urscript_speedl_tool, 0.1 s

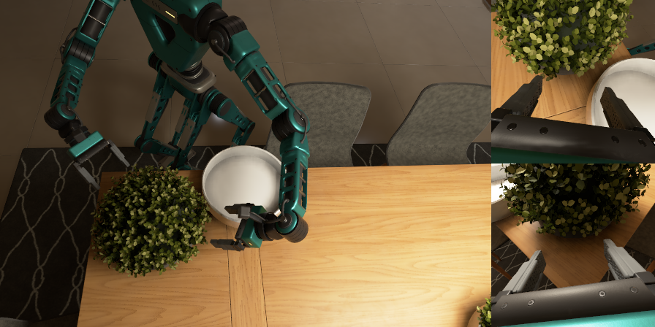R -310 883 493, 63 56 -54, -62 -5 -78, 94. L 23 859 337, -74 64 23, 33 4 94, 94. Camera 1711, 8 84 53, 100 -9 0

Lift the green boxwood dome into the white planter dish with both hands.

speedl(in_tool([0.000, 0.000, 0.000, 0.00, 0.00, 0.00]), a=5) # right
rq_move(0) # right
speedl(in_tool([-0.051, -0.094, 0.040, -0.11, 0.01, 0.12]), a=5) # left
rq_move(0) # left
